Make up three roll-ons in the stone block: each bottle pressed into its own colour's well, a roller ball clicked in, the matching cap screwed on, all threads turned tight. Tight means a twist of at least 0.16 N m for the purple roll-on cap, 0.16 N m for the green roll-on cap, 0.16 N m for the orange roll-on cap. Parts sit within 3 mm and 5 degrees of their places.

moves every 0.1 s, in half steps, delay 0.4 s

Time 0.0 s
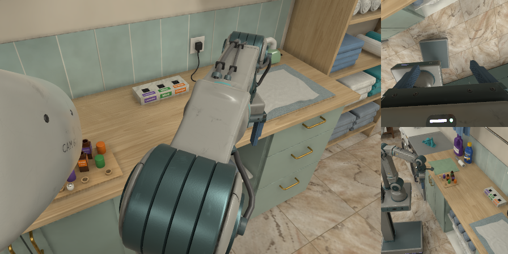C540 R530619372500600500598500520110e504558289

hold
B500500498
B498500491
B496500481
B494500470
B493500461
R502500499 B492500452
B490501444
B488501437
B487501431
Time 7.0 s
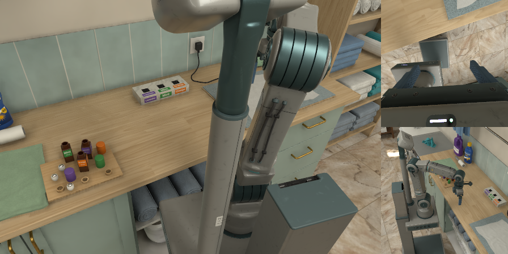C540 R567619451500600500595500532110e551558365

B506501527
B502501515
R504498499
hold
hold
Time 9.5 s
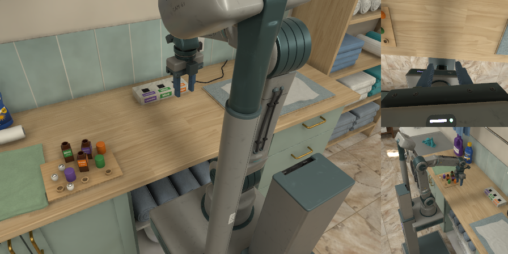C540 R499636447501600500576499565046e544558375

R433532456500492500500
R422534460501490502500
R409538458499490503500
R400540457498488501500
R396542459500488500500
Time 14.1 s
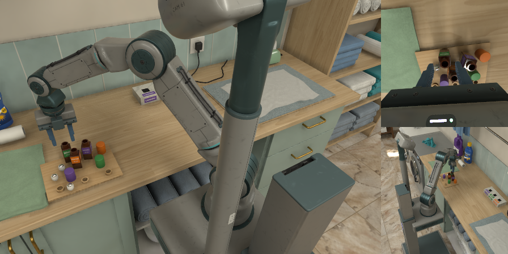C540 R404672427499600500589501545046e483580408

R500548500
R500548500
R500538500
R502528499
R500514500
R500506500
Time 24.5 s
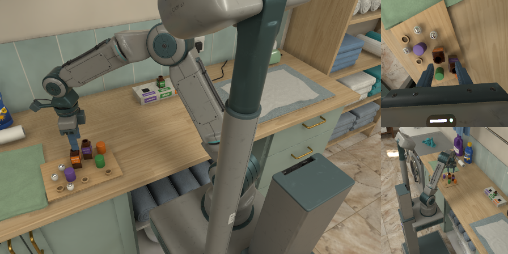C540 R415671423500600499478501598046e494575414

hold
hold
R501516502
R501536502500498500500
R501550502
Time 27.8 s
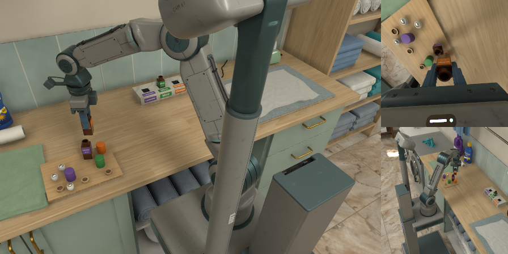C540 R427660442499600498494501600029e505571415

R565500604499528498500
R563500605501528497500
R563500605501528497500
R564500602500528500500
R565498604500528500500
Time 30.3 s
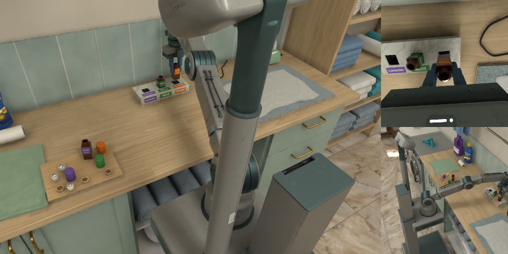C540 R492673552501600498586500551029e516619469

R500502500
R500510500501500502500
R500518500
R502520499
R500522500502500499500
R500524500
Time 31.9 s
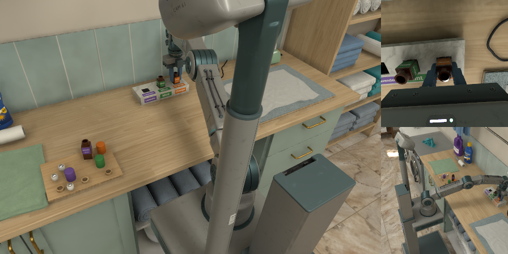C540 R492683552500600500586500551029e517617468

hold
hold
R502494499500500500517
hold
R501498497
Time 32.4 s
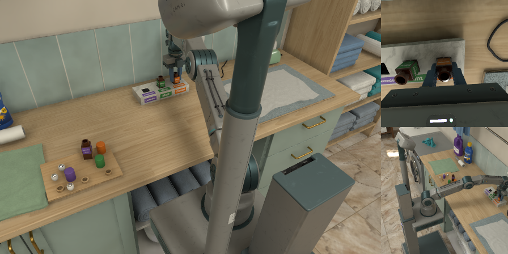C540 R492683552500600499586500551029e517617468

hold
R500496500
R500476500
R499458498
R494440489500498500500
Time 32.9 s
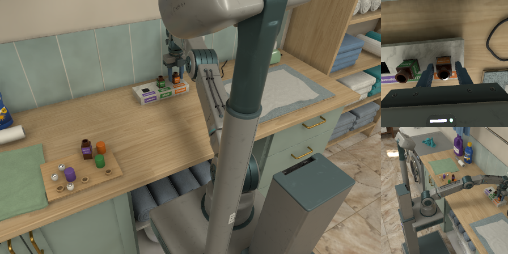C540 R492683552500600499586500551046e517617468

R485436476500492500500
R465450444500484500500
R449472416498476501500
R438486399498472501500
R437494395500470500500e498416435
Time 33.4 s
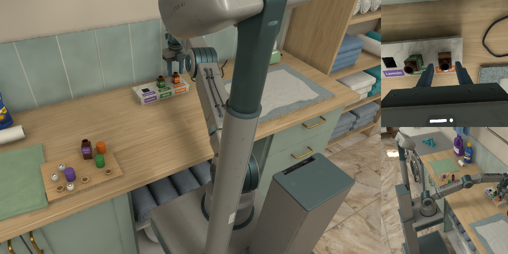C540 R491672550500600499585500553046e517612466

R436500393500470500500e497428437
R436502393498470501500
R435502396498470501500
R435502396498468501500
R437500395500468500500
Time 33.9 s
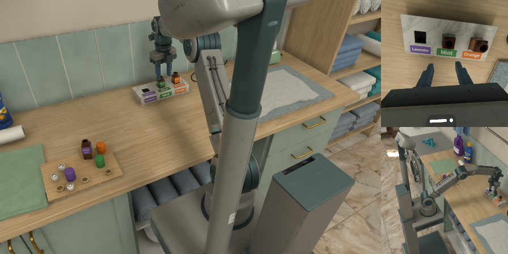C540 R477668526500600500570500571046e516590450

R437500395500470500500
R435502396498470501500
R434502394498470501500
R436502393498468501500
R437502395501470502500
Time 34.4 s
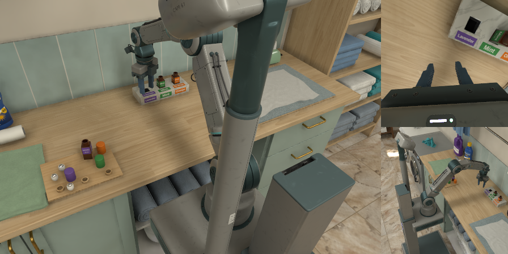C540 R461669500500600500549500587046e513579436

R437502395501470502500
R435502396500470500500
R434500394498468501500
R434502394498468501500
R437502395499470503500
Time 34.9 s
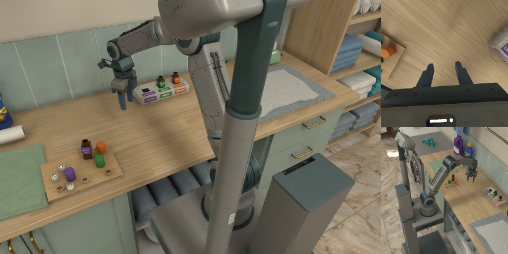C540 R445670473500600500524500597046e509574426

R437502395501470502500
R438504397500470500500
R443508406500472500500
R458512430500480500500
R474512458500488500500
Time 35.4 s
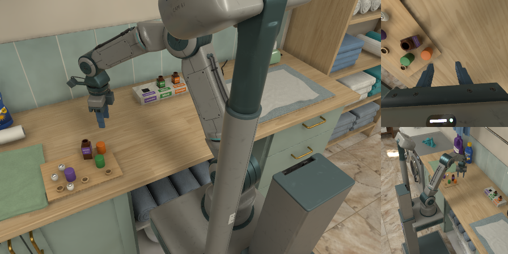C540 R429670447499600499497501600046e503573419

R489506483498494501500
R496502495
hold
hold
R501518502
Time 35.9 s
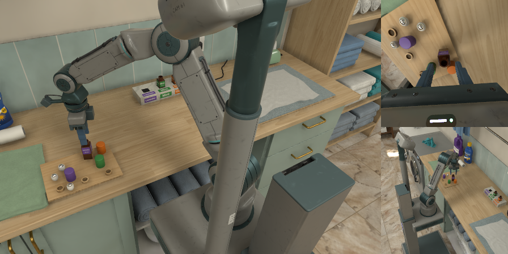C540 R420672431500600499481501598046e497574416

R501536502501500502500
R501550502
R501548502
R501540502
R500530500
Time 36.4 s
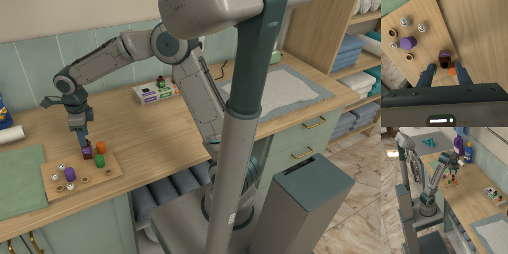C540 R420676431499600499481501598046e496575417

R500514500
R500504500
hold
R500500500500500500460
R500500500500500500460
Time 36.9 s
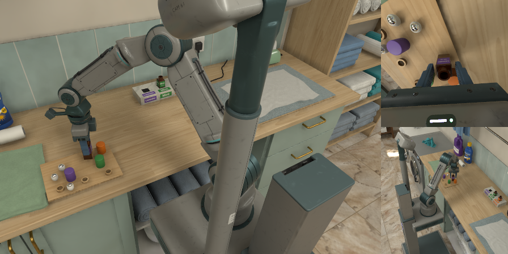C540 R420684431499600499481501598046e493578419

R500500500500500500460
R502500499500500500490
R502500499500500500490
R500500500500500500490
R500500500
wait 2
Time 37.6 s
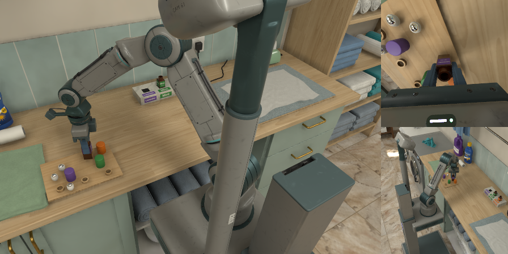C540 R420684432498600499481501598029e493578419

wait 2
R500482500
R501464502
R503446508500502500500
R509440520500506500500
R521450552500518500500
R532466582500528500500
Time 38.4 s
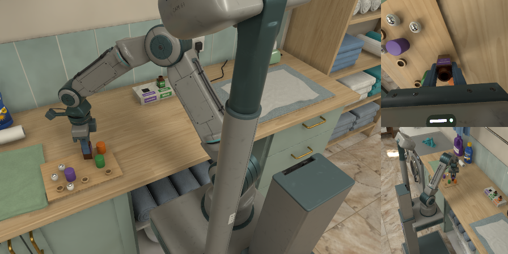C540 R420683432499600499481501598029e495577418

R541486602499534498500
R540492607499536498500
R542498606499538498500
R543500608500538500500
R545500607500538500500
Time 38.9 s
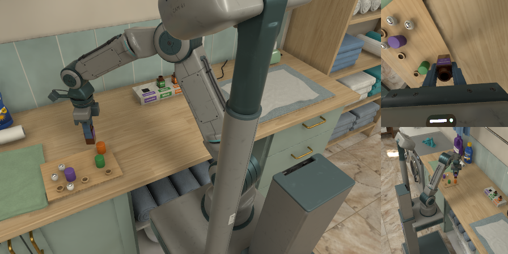C540 R425671443498600499495501600029e501574419

R545498607500536500500
R542500606500536500500
R542502606502538499500
R542500606502538499500
R542498606502538499500
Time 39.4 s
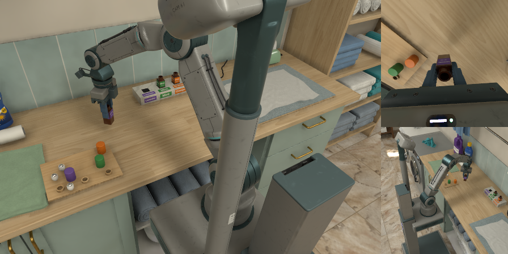C540 R435671470499600499527501596029e503577428

R543500608500538500500
R543500608500538500500
R543500608500536500500
R542500604501536497500
R541504602501536497500
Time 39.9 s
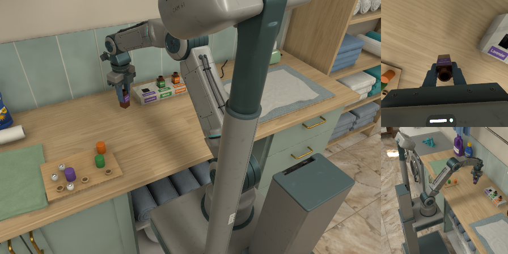C540 R445671497499600499557501582029e504585439

R536506595502534499500
R528508573500526500500
R519510546500518500500
R507508521
hold
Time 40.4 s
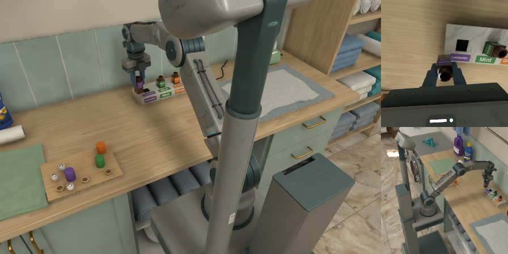C540 R455671523500600499580500560029e503600452

hold
hold
hold
R502510499
R502520499502500499500
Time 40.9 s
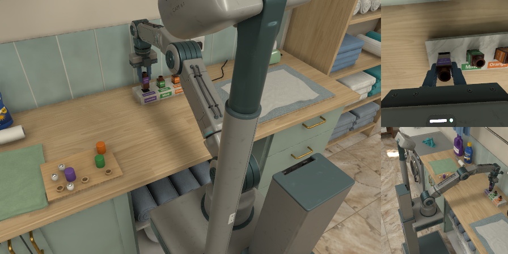C540 R459673532500600499586500551029e502606456

R502524499
R499522498
R500524500
R500528500
R500528500
R502528499
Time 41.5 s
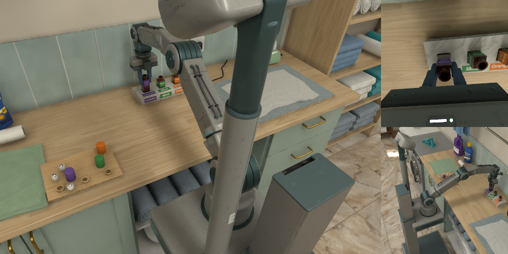C540 R459677532500600500586500551029e502606456

R502526499
R500526500
hold
hold
R500510500
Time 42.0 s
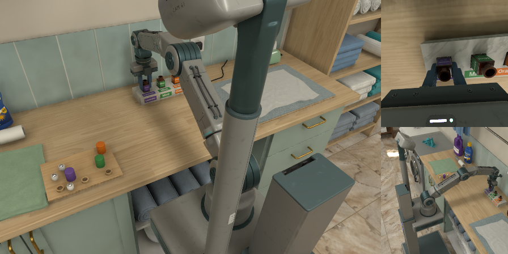C540 R459683532500600500586500551029e502607457

R500498500
R502496499
hold
hold
R500496500500500500517
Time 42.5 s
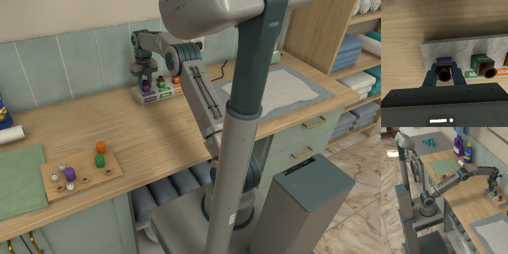C540 R459683532500600500586500551029e502607457

hold
R502496499
hold
R500490500
R500474500
R499454496
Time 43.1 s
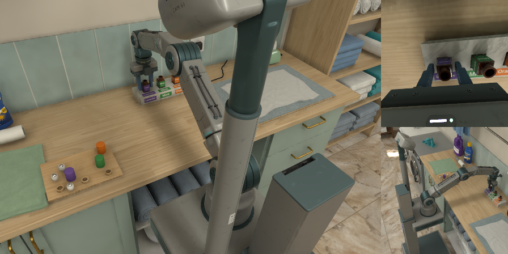C540 R459683532500600500586500552046e502607457

R497438492
R486440473
R472456444e502450465
R457480416500498500500
R450496401
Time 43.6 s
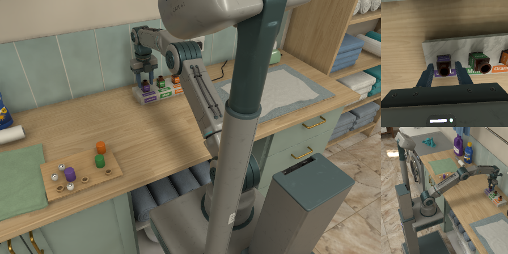C540 R459677531500600500586500551046e502604456

R448506397498498501489
R448508397498498501500
R450508397
R450510395500498500500
R448510396
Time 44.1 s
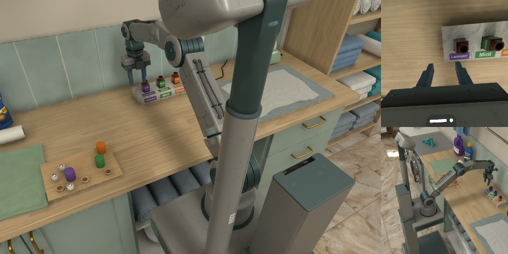C540 R450670514500600501585500552044e502591444

R448510397498496501500
R448510397
R450510397
R448510396500498500500
R448510396
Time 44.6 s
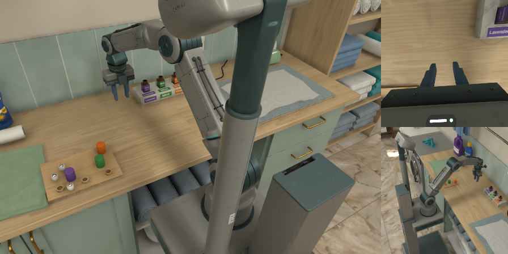C540 R438672488500600500584500554035e498582431

R448510397499498503500
R450510397499498503500
R450510397500496500500
R448510396500496500500
R448510396
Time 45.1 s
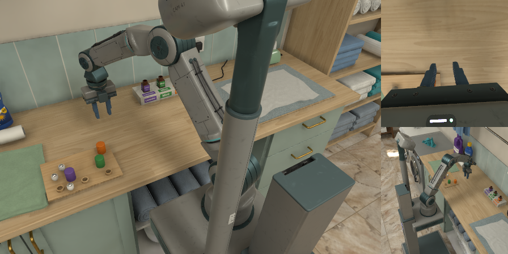C540 R425675462500600500583500555035e493579421

R450510397498498501500
R450512397
R449514399
R457516416501498502500
R473516442
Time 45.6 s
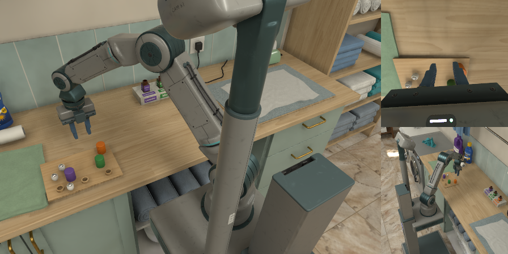C540 R412677436499600500582501557035e487579411

R487514469
hold
hold
hold
hold
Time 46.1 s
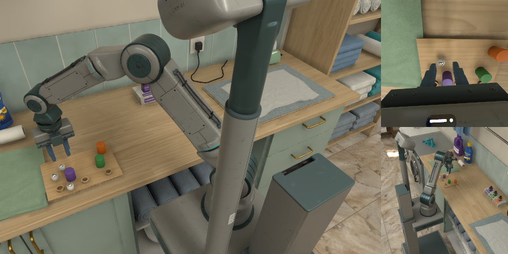C540 R403681416499600500581501558035e481581405

hold
R500518500
R500534500
R502544499
R500536500
R500526500
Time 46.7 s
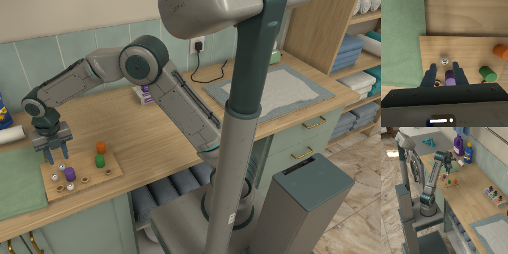C540 R402682415499600500581501558035e480582404

R501516502
hold
hold
R500500500
R499500498498500501465
